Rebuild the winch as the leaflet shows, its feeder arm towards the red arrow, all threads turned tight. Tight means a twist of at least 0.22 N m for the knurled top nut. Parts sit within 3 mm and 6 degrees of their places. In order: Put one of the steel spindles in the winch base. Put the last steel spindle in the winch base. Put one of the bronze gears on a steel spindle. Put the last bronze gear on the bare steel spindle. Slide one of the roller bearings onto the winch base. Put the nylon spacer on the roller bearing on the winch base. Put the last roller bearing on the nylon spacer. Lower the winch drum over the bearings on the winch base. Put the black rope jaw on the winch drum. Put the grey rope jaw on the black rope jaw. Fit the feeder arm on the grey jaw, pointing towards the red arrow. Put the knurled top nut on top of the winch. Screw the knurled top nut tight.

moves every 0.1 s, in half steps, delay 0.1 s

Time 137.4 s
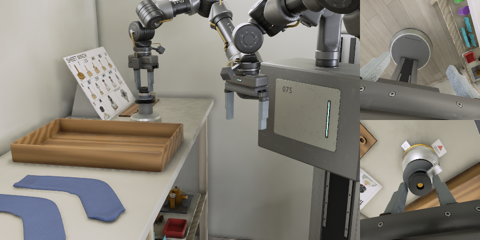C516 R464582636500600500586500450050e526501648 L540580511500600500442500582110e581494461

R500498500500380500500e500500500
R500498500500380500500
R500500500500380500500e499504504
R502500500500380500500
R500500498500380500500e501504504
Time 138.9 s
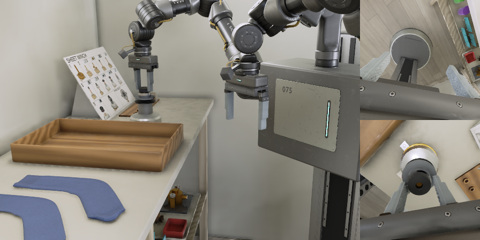C516 R464582636500600500413500549050e526502648 L540580511500600500442500582110e581494461

R500500500500484500500
R500500500500534500500
R502500500500578500500
R500500500500604500500
R498500500500618500500
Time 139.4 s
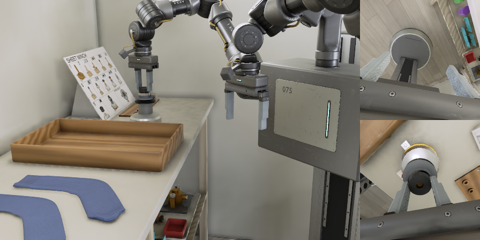C516 R464582636500600500433500574040e525503649 L540580511500600500442500582110e581494461

R498500500500620500493e497506505
R498500500500622500504
R498500500500620500500e501494496
R498500500500620500500
R498500502500620500500e498500500
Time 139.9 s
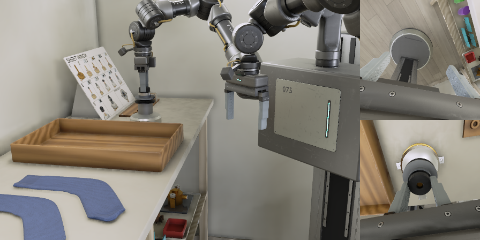C516 R464582636500600500520500598040e525504650 L540580511500600500442500582110e581494461

R498500502500620500500e499498496
R498500502500620500500
R498500502500620500500e500498498
R498500502500620500500e499496496
R498500502500620500500
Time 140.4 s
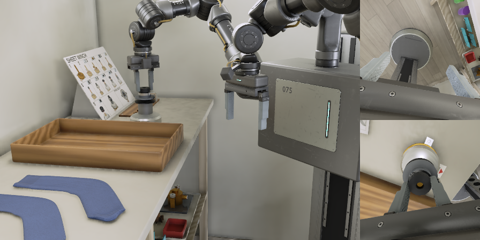C516 R464582636500600500597500523040e525504650 L540580511500600500442500582110e581494461

R498500502500620500500e499498496
R500500502500620500500
R500500502500620500500e499496496
R500500502500620498500e500496498
R500500502500620498500
